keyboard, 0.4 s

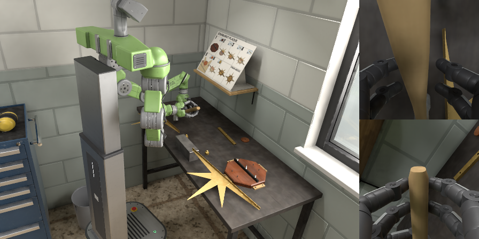R 138 856 1709, 86 16 48, 15 83 -54, 17, tips 19 -16 145, 18 16 146, -18 16 146, -18 -17 146. L 64 954 1810, 2 97 -24, -90 -8 -43, 41, tips 19 29 147, 18 -28 147, -18 -30 146, -18 30 146. Base. Camera 1864, 2 48 88, 100 -5 0

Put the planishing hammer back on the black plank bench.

R> x14 L> r14 w4 q2
